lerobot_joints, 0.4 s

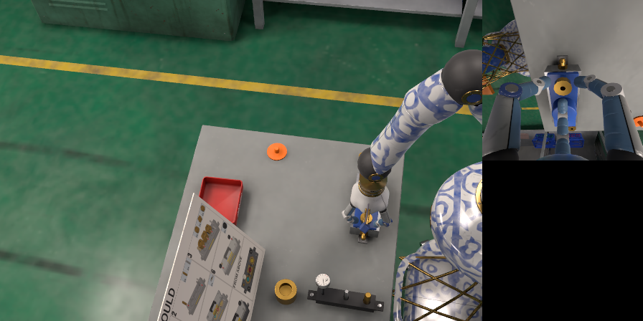R joints -8 27 0 134 -1 19 41, 379 44 81, -1 0 -100, 84 -54 0, 42, tips 0 -29 146, 25 15 146, -24 14 146. Torso joints 581. Base. Camera 417 793 1558, 17 -50 -85, -98 -19 -9
{"j1.pos": -7.7, "j2.pos": 26.7, "j3.pos": 0.3, "j4.pos": 134.3, "j5.pos": -0.8, "j6.pos": 19.4, "j7.pos": 41.2, "grip.pos": 29, "thumb_x.pos": 0.0, "thumb_y.pos": -29.5, "thumb_z.pos": 146.3, "index_x.pos": 25.2, "index_y.pos": 14.6, "index_z.pos": 146.3, "middle_x.pos": -24.3, "middle_y.pos": 14.2, "middle_z.pos": 145.9, "t1.pos": 581.4, "forward.pos": 0.0, "left.pos": 0.0, "turn_left.pos": 0.0}

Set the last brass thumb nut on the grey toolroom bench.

{"j1.pos": -18.1, "j2.pos": 27.2, "j3.pos": -10.9, "j4.pos": 134.4, "j5.pos": 14.5, "j6.pos": 20.1, "j7.pos": 78.0, "grip.pos": 30, "thumb_x.pos": 0.0, "thumb_y.pos": -29.8, "thumb_z.pos": 146.3, "index_x.pos": 25.3, "index_y.pos": 14.7, "index_z.pos": 146.2, "middle_x.pos": -24.9, "middle_y.pos": 14.9, "middle_z.pos": 146.2, "t1.pos": 581.6, "forward.pos": 0.0, "left.pos": 0.0, "turn_left.pos": 0.0}
